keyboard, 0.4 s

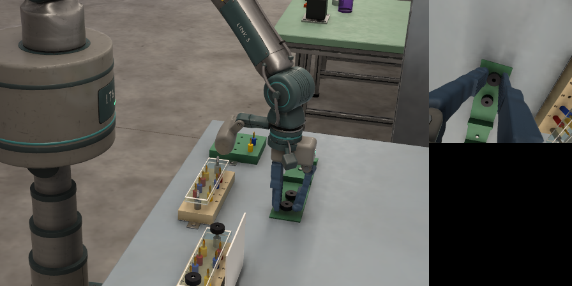R 156 730 1271, 0 100 -1, -97 0 26, 25. Camera 752, 1 43 91, 100 -3 0

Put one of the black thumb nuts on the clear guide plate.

> a26 r58 s5 q9 x5
